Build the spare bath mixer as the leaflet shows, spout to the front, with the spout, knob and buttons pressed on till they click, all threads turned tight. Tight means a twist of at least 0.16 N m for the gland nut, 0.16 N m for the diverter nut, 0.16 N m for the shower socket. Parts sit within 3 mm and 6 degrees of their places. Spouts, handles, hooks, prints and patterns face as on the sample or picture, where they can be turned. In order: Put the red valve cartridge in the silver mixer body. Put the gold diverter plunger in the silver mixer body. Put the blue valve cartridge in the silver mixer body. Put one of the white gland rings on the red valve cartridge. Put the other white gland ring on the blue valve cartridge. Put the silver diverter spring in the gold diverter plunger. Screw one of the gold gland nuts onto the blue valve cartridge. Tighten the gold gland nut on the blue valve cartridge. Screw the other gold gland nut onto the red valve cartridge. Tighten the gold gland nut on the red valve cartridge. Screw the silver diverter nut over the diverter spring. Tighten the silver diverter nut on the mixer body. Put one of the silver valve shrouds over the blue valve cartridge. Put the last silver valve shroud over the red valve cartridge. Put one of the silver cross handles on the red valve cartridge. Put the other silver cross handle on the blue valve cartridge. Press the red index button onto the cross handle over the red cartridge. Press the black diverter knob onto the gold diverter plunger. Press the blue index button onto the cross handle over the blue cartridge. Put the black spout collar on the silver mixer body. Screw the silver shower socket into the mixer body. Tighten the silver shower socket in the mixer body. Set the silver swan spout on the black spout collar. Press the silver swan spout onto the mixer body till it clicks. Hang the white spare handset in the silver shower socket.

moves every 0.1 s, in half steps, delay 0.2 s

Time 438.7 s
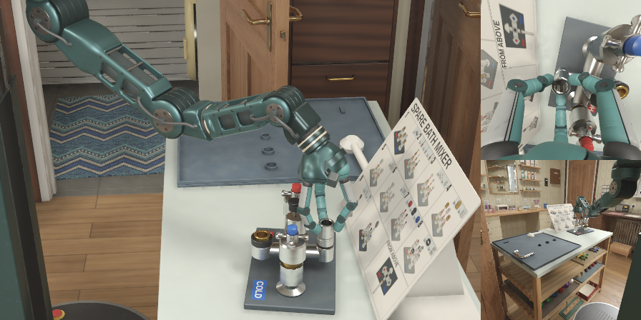C528 R541706574508598481409515539029t500477653i520512652m481511652e466671625

R500500500495418516500t500498499i501500500
R502500500495416516500i499499500
R502498500495416516500
R500498500494422514500t500499500i500500501m499501500
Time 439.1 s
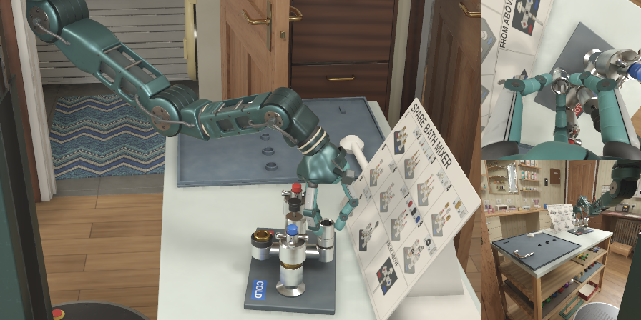C528 R541706574507598481401505491034t500474652i522513652m479512652e466664619

R500498500496450508500i501500500
hold
hold
hold
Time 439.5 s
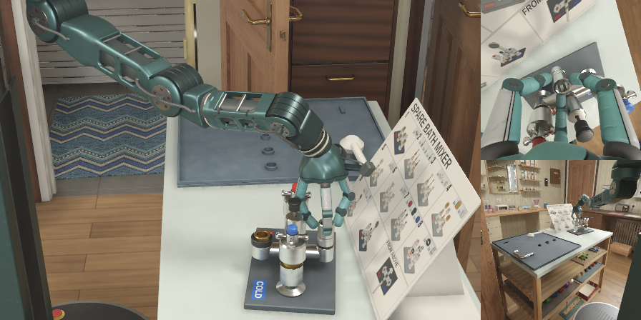C528 R541706574507598480415496448035t500473652i522513652m478513652e468653615

hold
hold
R500500498
hold
hold
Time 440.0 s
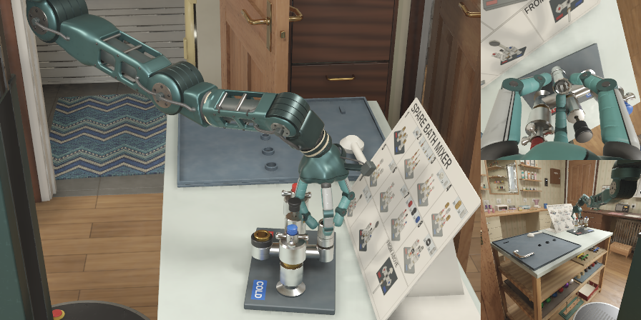C528 R541706574507598481415496448035t500473652i522513652m478513652e468653615

hold
Rt500505500i497498501m503498501
R500500500500502500500
Rt500505500m504498500
R500500502502508498500t500505500i495497500m505497500
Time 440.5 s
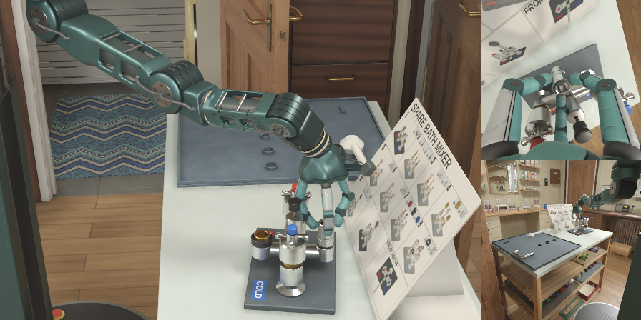C528 R541706574507598480414496449030t500477652i521512653m479512653e468652615

R500500500502532494500t500501500i498499499m502499499
R500502500504558488500t500506497i491495496m509495496
R500502500506574486500t500511494i485492492m515491492
R502500502505580484500t500515493i482490490m518489490
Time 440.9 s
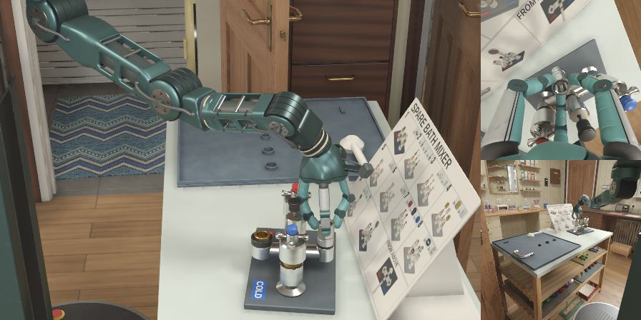C528 R541706574507598481407499463028t500478653i520511653m481511653e468657616

R502500502505582484500
R502498502505582482500i484491492m517490491
R502498500504560486500
Rm516490491
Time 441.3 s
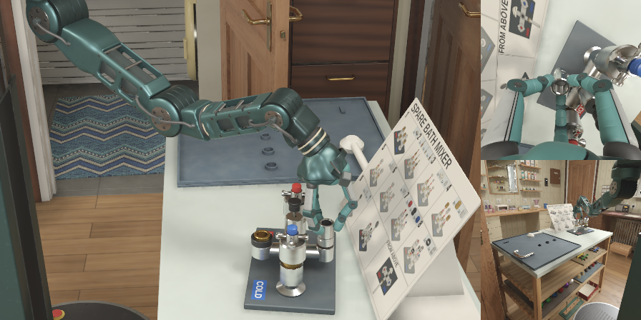C528 R541707574507598481405512529025t500478652i518510651m482510652e466670624

R502498500500506498500
hold
hold
R502498500500498500500t500514494i487492494m514491493
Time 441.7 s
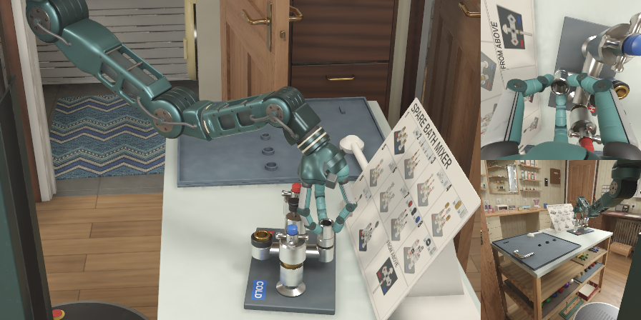C528 R541707574507598481410515540025t500478652i517510651m482510652e466671625

R502498500500496500500t500506497i494496497m507496497
R502498500500496500500t500499500i500500501m499500500
R502498500498490502500t500499500i501500500
R502500500496462508500t500498500i501501500m499501500
R500502500496434512500t500498500i501501499m499501500
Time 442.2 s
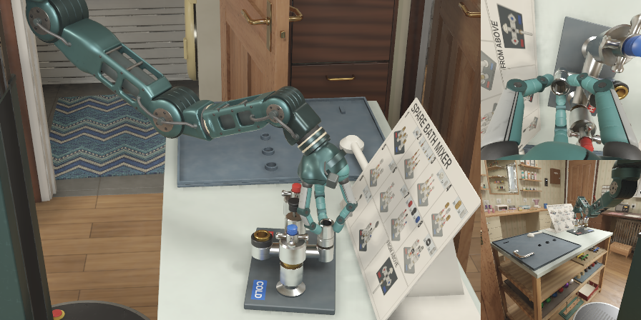C528 R541706574507598481409514538028t500477653i519511652m481511652e466670625

R500500500494418514500t500497500i501501499m498501500
R500500500495416516500m498501500
R500498500495416516500
R500498500494422514500
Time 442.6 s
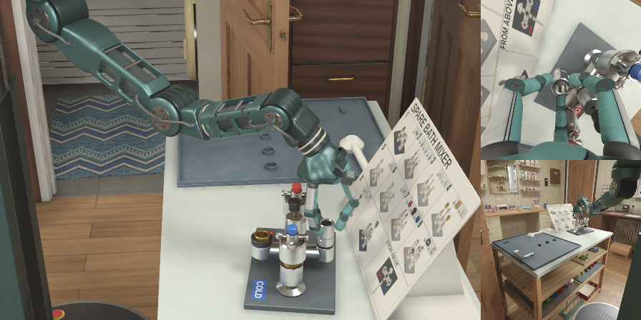C528 R541707574507598480401506491032t500474653i521512651m479512652e466664619

R500498500496450508500
R500500500500480504500
hold
hold
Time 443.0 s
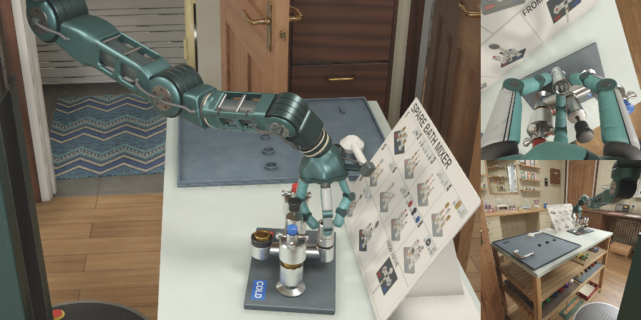C528 R541706574508598480414497449034t500473653i522513651m478512652e468654615

R500500500500502500500t500503500i502501501m501499500
R500500500500504500500t500506500m504498500
hold
R500500500500508498500t500506499m504498500
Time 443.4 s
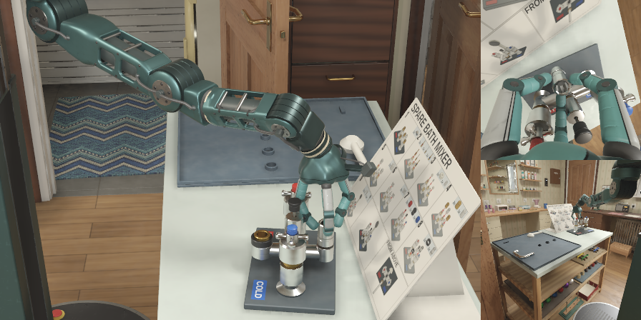C528 R541706574507598481415496448033t500475653i523513652m479512652e468651615

R500500500502532494500t500502499i499499500m501499500
R500500500504558488500t500506498i493496498m507496497
R500500500504574486500t500510496i488493495m512493494
R500500500505582484500t500513494i485492493m516491491
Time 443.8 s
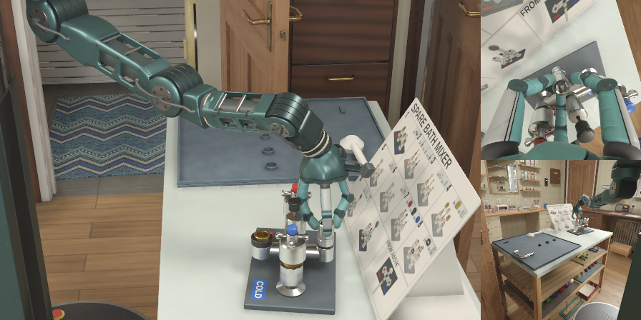C528 R541707574507598481407499463030t500479653i523513652m481511653e467661617

R500500498505584482500i488493494m514492492
R500498500505582484500t500510495i492495496m511493494
R500498500504558488500
R500498498502526494500t500511495i493496497
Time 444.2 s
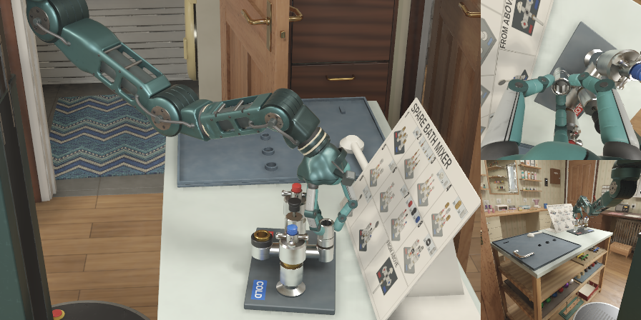C528 R541707574507598481403512522025t500479653i519511651m482510652e466670624

hold
Ri492495497m511493494
Rm511493494
Rt500505498i496498499m505497498
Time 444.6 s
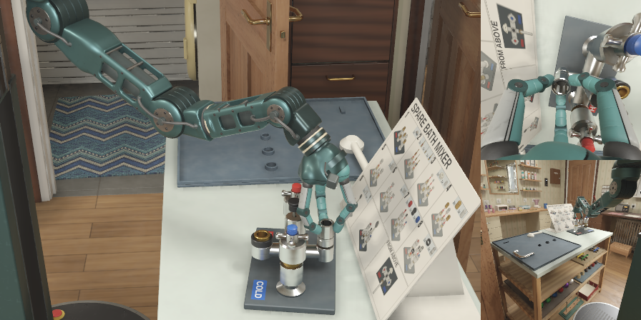C528 R541707574507598481409514540026t500479653i519511650m482510652e466671625

R500498500498498500500t500499500i501500500m500500501
R500498500498496500500m499500500
R500500500500496500500t500498500i502501500m499501500
R500500500498474506500t500498500i502501500m499501499
R500500500496440512500t500498500i502501500m498501499
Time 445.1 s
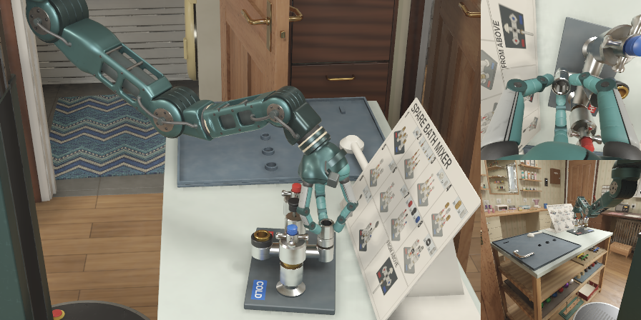C528 R541706574508598480409515538030t500477653i521512651m480511652e466671625

R498500500495422516500
R498500500495418516500t500497499
R500500500495418516500t500498500i501500501m499501501
R502500500494418514500i500500501
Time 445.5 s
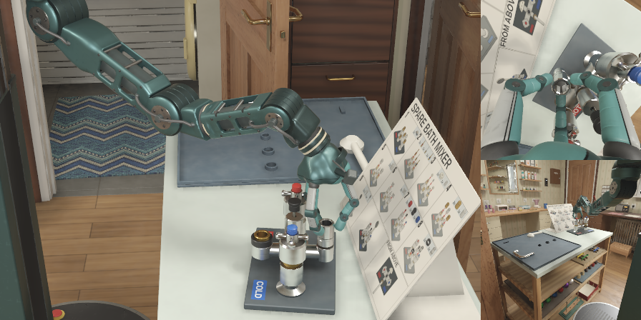C528 R541707574507598480401504488034t500475653i523513651m478512651e466665620

R500498500496440510500m499501501
R500498500498472504500
hold
hold
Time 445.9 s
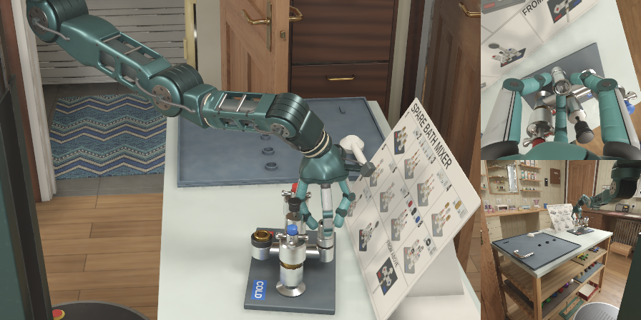C528 R541706574508598480415496448036t500473653i523513652m477513653e468653615

Rt500502500i501500501m501500500
Rt500506500i497498501m504497500
R500500500500502500500
R500500500500504500500t500506500i495497500m505497500
R500500500502508500500i499499500m502499500
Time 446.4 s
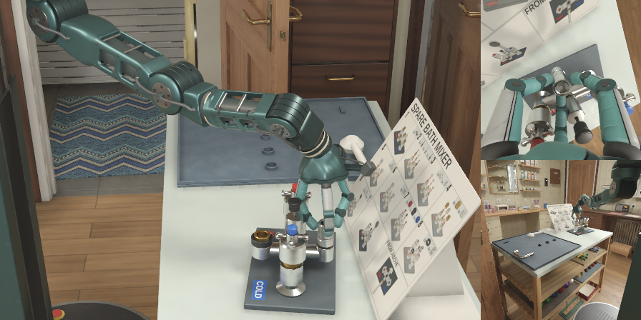C528 R541706574508598480414496448030t500478653i521512653m480512653e468653615

R500500500504532494500t500506497i492496496m507496496
R500502500504558488500t500511495i486492493m514492493
R498502500506574486500t500515492i481489489m519489489
R500500502505580484500i482490491m517490491
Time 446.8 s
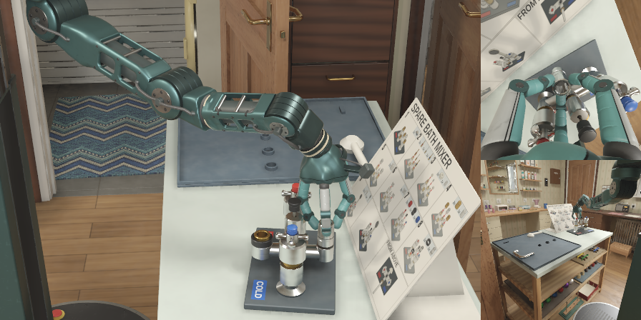C528 R541707574507598481405501469026t500480653i520511652m481511652e467661617

R500500502505584484500
R500498502505582484500i484491492
R502498502504560486500
hold
